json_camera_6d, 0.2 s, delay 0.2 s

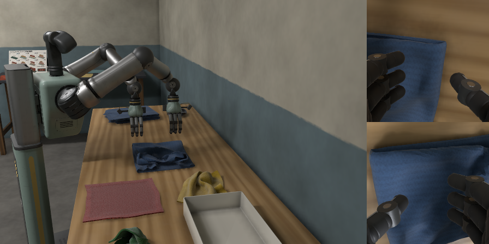R -47 41 1783, 3 100 7, 19 6 -98, 45, tips 0 -32 145, 23 31 146, 0 31 146, -23 30 146. L -249 53 1810, 2 98 19, -20 -18 96, 52, tips 0 36 145, 23 -35 146, 0 -34 146, -23 -34 147. Base. Camera 674, 0 -96 -29
{"right": {"position": [-0.047, 0.041, 1.783], "rotation": [0.981, -0.046, 0.188, 0.190, 0.059, -0.980], "gripper": 0.045, "thumb": [0.000, -0.032, 0.145], "index": [0.023, 0.031, 0.146], "middle": [0.000, 0.031, 0.146], "ring": [-0.023, 0.030, 0.146]}, "left": {"position": [-0.249, 0.053, 1.810], "rotation": [-0.980, 0.056, -0.190, -0.197, -0.181, 0.963], "gripper": 0.052, "thumb": [0.000, 0.036, 0.145], "index": [0.023, -0.035, 0.146], "middle": [0.000, -0.034, 0.146], "ring": [-0.023, -0.034, 0.147]}, "base": [0.000, 0.000, 0.000]}

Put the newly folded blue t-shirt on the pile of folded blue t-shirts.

{"right": {"position": [-0.039, 0.062, 1.848], "rotation": [0.981, -0.050, 0.188, 0.191, 0.061, -0.980], "gripper": 0.046, "thumb": [0.000, -0.033, 0.144], "index": [0.023, 0.031, 0.146], "middle": [0.000, 0.031, 0.146], "ring": [-0.023, 0.030, 0.146]}, "left": {"position": [-0.244, 0.087, 1.824], "rotation": [-0.979, 0.061, -0.195, -0.199, -0.069, 0.978], "gripper": 0.044, "thumb": [0.000, 0.029, 0.144], "index": [0.023, -0.030, 0.146], "middle": [0.000, -0.030, 0.146], "ring": [-0.023, -0.030, 0.147]}, "base": [0.000, 0.000, 0.000]}
